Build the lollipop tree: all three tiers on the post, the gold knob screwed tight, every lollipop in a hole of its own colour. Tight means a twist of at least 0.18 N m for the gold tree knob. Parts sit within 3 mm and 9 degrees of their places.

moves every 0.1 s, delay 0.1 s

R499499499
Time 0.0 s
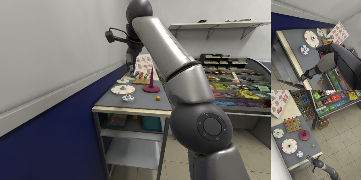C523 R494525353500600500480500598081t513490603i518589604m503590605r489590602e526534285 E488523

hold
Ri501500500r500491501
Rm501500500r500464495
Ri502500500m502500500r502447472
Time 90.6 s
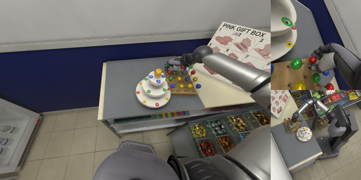C557 R551609352501600504437498577022t512521605i520554606m505556606r492534555e596559266 E509556

R499498499t500502499i499497499m500499499
R499490499t501508498i499495498m500498498e501500499
R496479498t502514497i499493498m500497498r500500498e500496498
R485467495500502499500t502515496i499493498m500495498e497488499
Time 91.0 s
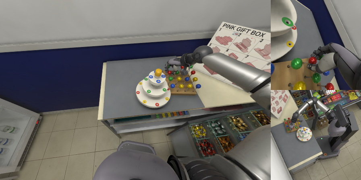C557 R551608352501600503437498577020t512521604i520552606m505554605r492534555e596559266 E509556

R471460492500505499500r500500497
R455464488500507499500i499492498
R443472485500508499500t501513497r500500498
R435482482499508499500r500500498
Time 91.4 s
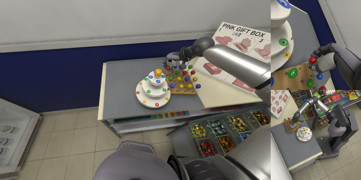C557 R542597350502600503441499581019t513522604i521553606m505554605r492534552e593551267 E509556

R432487481499507499500e473472514
R431490479499507499500i498492497r500500498e470473515
R432492476500508500500e467473514
R434494471500508500500r500501498e465471511
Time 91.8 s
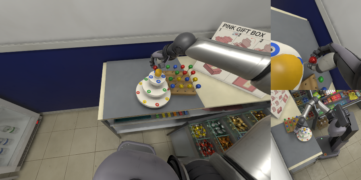C557 R520593344504600502448500585019t512522604i520552606m505554605r492534550e584542272 E509556

R439495464500509500500e466470506
R456499453499508499500e476472496
R474502445499508499500e489477487
R490507449499507500500r500501499
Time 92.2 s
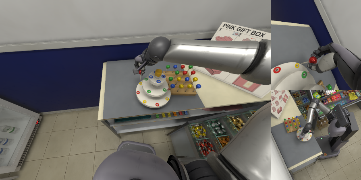C557 R503592332505600501456501590019t512522604i520552606m505554605r492535548e575533272 E509556

R498509460500506500500
R500508476
R500505488
hold
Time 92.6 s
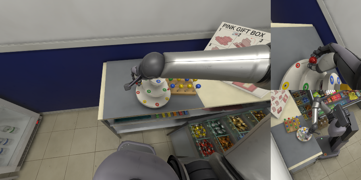C556 R501594319505600501461501592019t512522604i520552606m505554605r492536547e576530268 E509556

R499500499499500500500
hold
R499500500
hold
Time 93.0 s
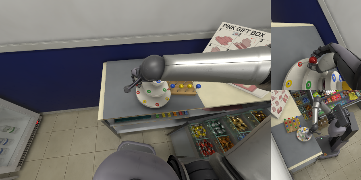C557 R501594319505600500461501592019t512522604i520552606m505554605r492536547e576530268 E509556

hold
hold
R499500500
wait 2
R499503500499500500500
R499505500497500500500
R499508500
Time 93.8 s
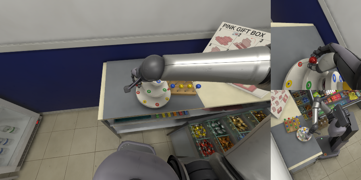C557 R501595319505600500461502592019t512522604i520552606m505554605r492536547e576530269 E509556

R499509500
R499510500
R499510499t502510497i499494498m500496499
R499508499t501503500i500498500m500499500
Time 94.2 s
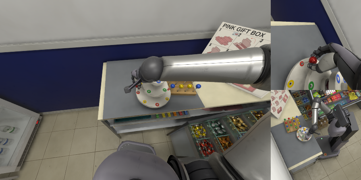C557 R501598319505600497461504592019t512522604i520552606m505554605r492536547e575531270 E509556

R499506499t500499500i500501500m500501500
R500504500t500498500i500502500m500502500
Rt500497500i500503500m500503500
Rt500496500i500504500m500504500
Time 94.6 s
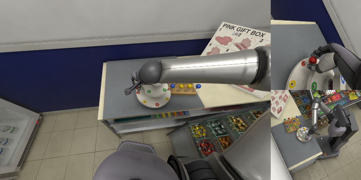C557 R502600319505600498461504592023t512520605i521554606m505556605r492536547e575531270 E509556

Rt500496500i500508500m500505500r500499504
Rm500504500r500498505
Rt500499500m500503500r500498505
Ri499501499r500499504
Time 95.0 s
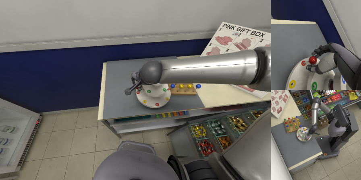C557 R502600319505600498461504592034t512516605i521562606m505561605r492534551e575531270 E509556

R499494500r500500503
R498483500
R499467500e505496491
R500451500500499500500r500500501e508494486
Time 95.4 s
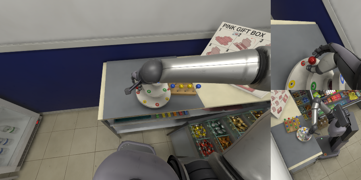C557 R502598319505600497462504592034t512516605i520562605m505562605r492534555e575530269 E509556

R505438500500498501500e511495482
R510432501500497501500e512495480
R521435502500496501500e518500479
R536444503501496501500e525508479
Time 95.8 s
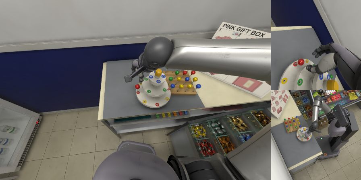C556 R505576320504600498459503591034t512516605i520562605m505562605r492534555e579529263 E509556

R550463505501496501500
R561485507501496501500
R566506507500497501500
R567519508500497501500
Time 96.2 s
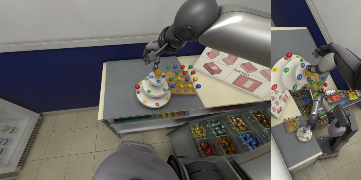C556 R520567321502600499455502590034t512516605i520562605m505562605r492534556e591536256 E509556

R566528507500497501500
R563534507500497500500e531543477
R560540506500497500500
R557544506500497500500
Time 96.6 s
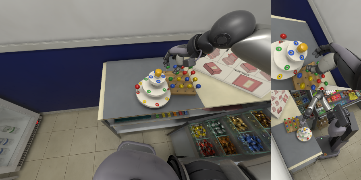C556 R543578324501600499452501588034t512516605i520562605m505562605r492534556e601549248 E509556

R552549506
R545554505500498500500
R534554503501498500500
R521548502501498500500
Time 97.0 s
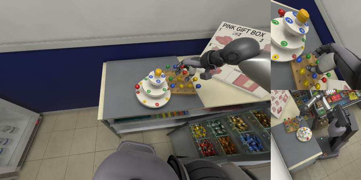C556 R558592326500600499450501587034t512516605i520562605m505562605r492534556e606560242 E509556

R510534500501498500500
R503519500500499500500
hold
hold
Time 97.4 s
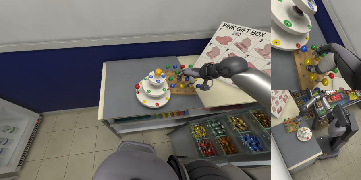C556 R562603326500600500448500586034t512516605i520562605m505562605r492534556e607564240 E509556

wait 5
R499499500
hold
hold
R499506500504500500500
R499512499508500500500
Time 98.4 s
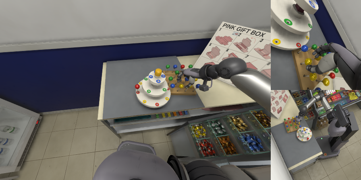C556 R562603326500600500448500586034t512516605i520562605m505562605r492534556e607564240 E509556

R499515498508500500500
R499514498t501505500i500497500m500496500
R499510499i500496500m500495500
R499507500t500505500m500495500
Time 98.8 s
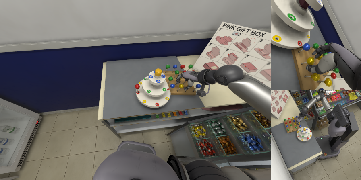C556 R562608326500600508448493585030t512518605i520561605m505560605r492534556e608567237 E509556

Rt500505500i500496500m500495500
Rt500505500i500496500m500495500
Rt500500499m501500500
R499498500t500499500i500496501m500501500
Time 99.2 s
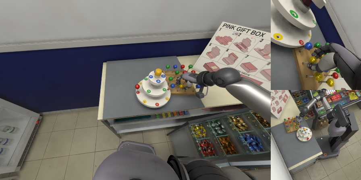C556 R562609326500600508448493585022t513522605i520556605m505556606r492534556e608567237 E509556

R499490500
R498478499500501499500t500506499i500500499m500497499
R491462502500505499500t501511497i500499498m500494498r500500498
R481452507499510499500t501508498i500500499m500496499
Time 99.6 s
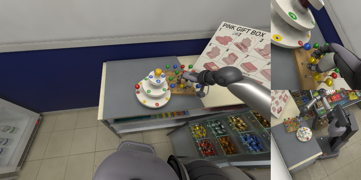C556 R562605326500600508449494586021t513522605i520555605m505556605r492534555e608566237 E509556

R466454516499515499500i500498500m500496499r500500497e488467531
R453464524498518499500t500507498i499497499m500495498
R443477531499518500500t500508498i499496499r500500498
R437487534499517500500m500494498r500500498
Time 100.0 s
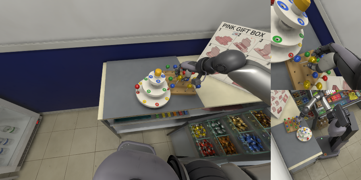C556 R552592331503600506463496593020t513523604i520555605m505556605r492534552e602554250 E509556

R435494534499517500500t500509498r500500498
R433497531499517500500t500510498i500496499r500500498e449466556
R431500525499517500500t500511497m499494498r500500498e444471552
R430502516500518500500t500512497i499495499m499493498r500501498e441475545
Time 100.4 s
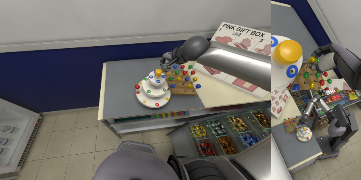C557 R529590343504600503484498599020t513523604i520555605m505556605r492534550e587542268 E509556

R434504497500518500500e445477533
R442507479500517500500r500501499e453479520
R456510470500515500500e465483511
R471511471500512500500e475488506
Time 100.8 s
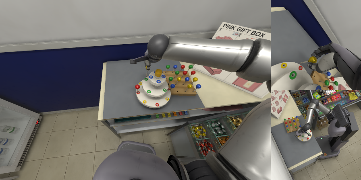C557 R511591341505600501501498600019t513524604i519555605m505556605r492535548e571534276 E509556

R484509481r500501499
R493505490
hold
hold
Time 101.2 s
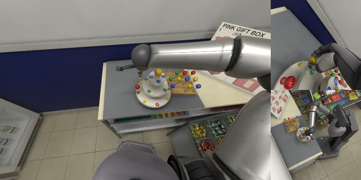C557 R506594335505600501509498600019t513524604i519555605m505556605r492536547e568533277 E509556

hold
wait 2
R499500500499500497500
R498501500499500495500
R498502500499500495500
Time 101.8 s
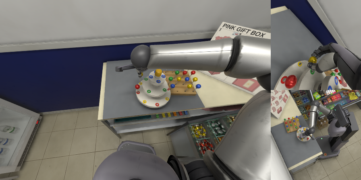C557 R506594335507600500509499600019t513524604i519555605m505556605r492536547e566532278 E509556

R498504500
R499506500
R500508499
R500510499
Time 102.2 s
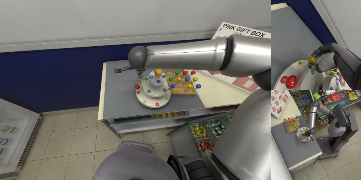C557 R506596335509600500509499600019t513524604i519555605m505556605r492536547e565532278 E509556

R500510499t500508498i500496499m500495498
R500509500t500503500i500499500m500498500
R500507500t500499500i500501500m500501500
Rt500498500i500502500m500502500
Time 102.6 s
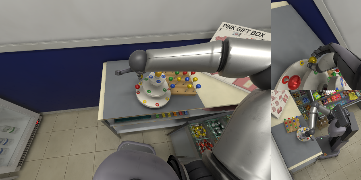C557 R506599335509600500509499600022t513522605i520555605m505556606r492536547e565533279 E509556

Rt500497500i500504500m500503500
Rt500496500i500505500m500504500
Rt500496500i500505500m500505500r500499504
Rt500497500
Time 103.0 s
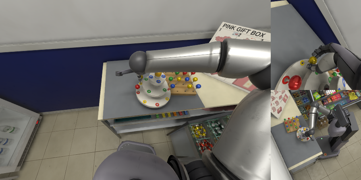C557 R506600335509600500509499600031t513518604i520561605m505562606r492535549e565533279 E509556

Rt500498500r500499505
R499494499m501500500r500499504
R498486499r500499504
R506480505500496500500e511500494
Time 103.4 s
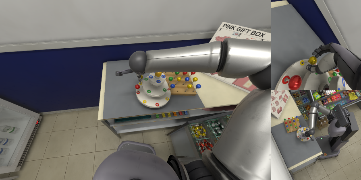C557 R506599335509600500509499600033t512517604i520562605m505563606r492534554e565533279 E509556

R521479515500490501500
R537483525499484502500
R548490531499481502500
R555495533499479502500
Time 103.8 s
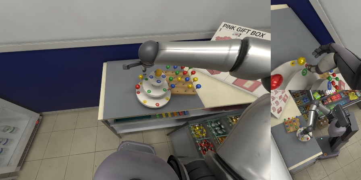C557 R515593341508600500495500600033t512517604i520562605m506562606r492534555e575536275 E509556

R558500530499479502500e543532486
R561502523500478502500
R564504512500477503500
R565506500500477503500
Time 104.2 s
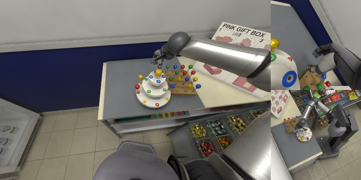C557 R534593349505600500471501596033t512517604i520562605m506562606r492534555e588546270 E509556

R563507487499478502500
R559511478499478502500
R554515473499478502500
R545520475499480502500
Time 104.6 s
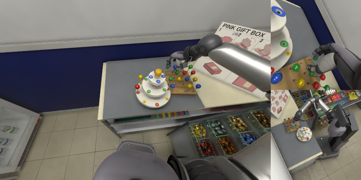C557 R554597344501600500449501586033t512517604i520562605m506562606r492534555e599556259 E509556

R531522481500483501500e516525478
R517519489500488500500
R507511495
hold
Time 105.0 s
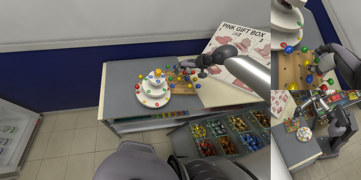C557 R562603340500600500436500577033t512517604i520562605m506562606r492534555e603562253 E509556

R500501499
hold
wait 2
R499506499502500500500
R499512499504500500500
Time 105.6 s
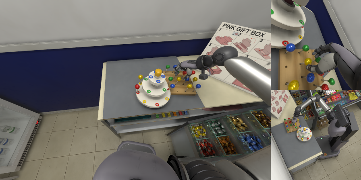C557 R563604339500600501436499577033t512517604i520562605m506562606r492534555e603562253 E509556

R499516499504500500500
R499514499t500504500i500496500m500495500
R499510499t500505500i500495500m500494500
R499506499t500505500i500495500m500494500
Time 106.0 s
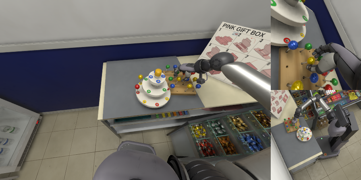C557 R563608339500600504436497577027t513519604i520559605m506559606r492534555e604564252 E509556

R499503500t500504500i500495500m500494500
Rt500504500i500495500m500494500
Rt500499500i500495500m500499499
R499499500t500502500i500499500m500498499
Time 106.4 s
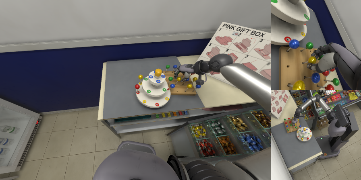C556 R563609340500600504436497577022t513520605i520554606m506555606r492534555e604564252 E509556

R499491499t501508498i500499499m499496498
R498481497500499500500t501514497i499497499m499494498r500500497
R495472485500496500500i499496499
R490469471500491499500i499495499m500493498
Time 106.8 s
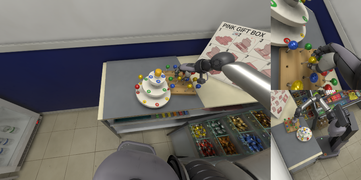C557 R562603337500600504434497575020t513522605i520555605m505555606r492534553e604563251 E509556

R486472455500488499500i499494498r500500498
R482478445500485499500r500500498
R480484439500484500500t500513496m500492497r500500498
R477487438500483500500r500500498
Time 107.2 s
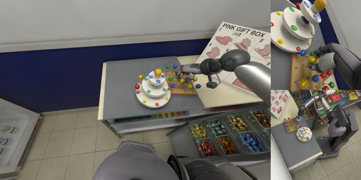C556 R557597323500600505424497565020t513522605i519554605m505554606r492534551e607565241 E509556

R471489440500483500500r500500498
R463490445500482499500r500501498
R452492456500481499500
R444493468499480499500
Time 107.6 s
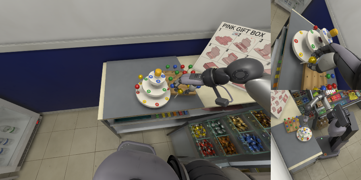C556 R547594305500600506413498549019t513522604i519554605m505554606r492535548e608567234 E509556

R437495483499481500500e492479534
R434497496499482500500r500501499
R433499504500483500500
R436501508500484500500
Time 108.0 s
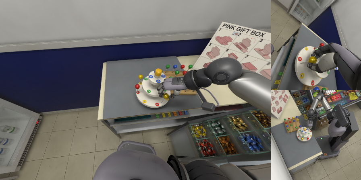C556 R527592302500600505405499530019t513522604i519554605m505554606r492535547e604559247 E509556

R446504508500487500500
R459505506500490500500
R475505504500494501500
hold
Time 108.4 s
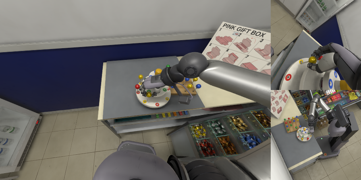C557 R512594304500600505402499518019t513522604i519554605m505554606r492536547e598552260 E509556

hold
hold
hold
R499502500501500500500
R499504500502500499500
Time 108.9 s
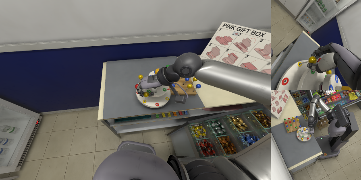C557 R511594304499600505402498517019t513522604i519554605m505554606r492536547e597552261 E509556

R499507500
R499508500
R499510500
R499510500t500510498i500496499m500494498
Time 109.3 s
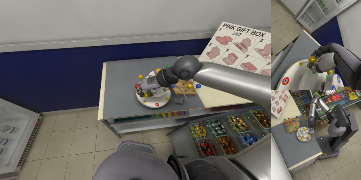C557 R511597304500600506401499517019t513522604i520554605m505554606r492536547e597553261 E509556

R499509500t500503499i500499499m500498499e501507503
R499507500t500499500i500501500m500501500e501507503
Rt500498500i500502500m500502500e500504502
Rt500497500i500503500m500503500
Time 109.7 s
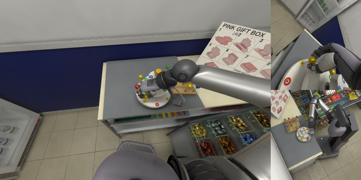C557 R511600304500600506401499517024t512520605i520556605m505556606r492536547e598555262 E509556

Rt500496500i500504500m500504500
Rt500496500i500506501m500507500r500499504
Rm500505500r500498505
Rt500499500i500503500r500498505
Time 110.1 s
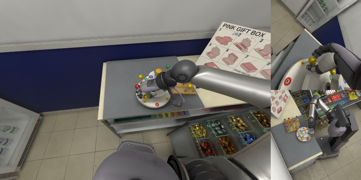C557 R511600304500600506401499517033t512516604i520561606m505562606r492534550e598554262 E509556

R499494500r500499504
R499484499r500500503
R504470499500503500500
R512456498499507500500
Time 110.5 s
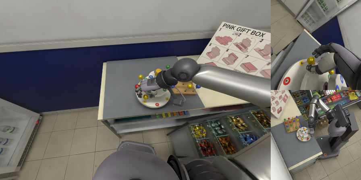C557 R512594304500600506402499519034t512516604i520562605m505563606r492534555e598553261 E509556

R528454498499511500500r500500501
R545463497499513500500
R558478502499513501500
R564492512498513501500
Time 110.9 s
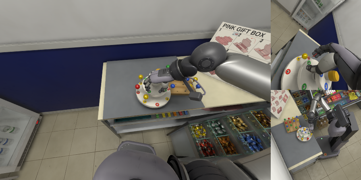C556 R524583304500600506405498530034t512516604i520562605m505563606r492534555e602554250 E509556

R563501524498513500500
R559506536498513500500
R554508544498513499500e503511501
R551509550499513499500
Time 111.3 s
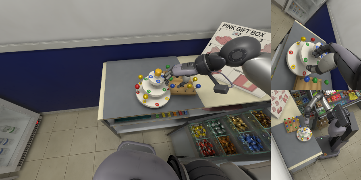C556 R544584313500600503410498544034t512516604i520562605m505563606r492534555e605559245 E509556

R547510554499513499500
R544511556499512500500
R542513557499512500500
R541515557499513500500
